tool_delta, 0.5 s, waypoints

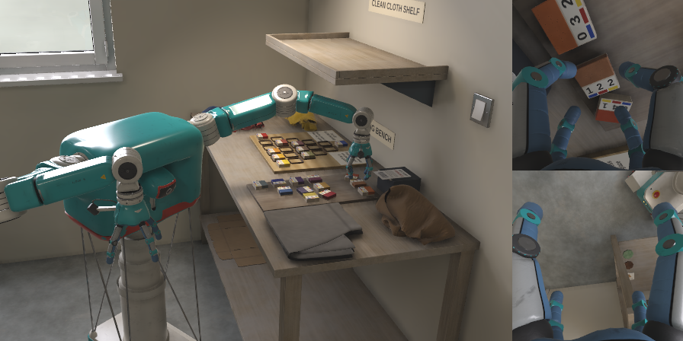R -286 667 1133, 1 100 1, 64 -1 77, 126, tips 0 -73 123, 72 0 123, 0 72 123, -72 0 123. L 386 762 1838, 0 100 -1, -82 0 -57, 61, tips 0 37 123, 37 0 123, 0 -37 123, -37 0 123. Base. Camera 1623, 0 38 93, 100 -1 0

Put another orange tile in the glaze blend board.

R501500500501500500500 L500500500500500493501t500500500i501500500m500500500r500500500 B500500501
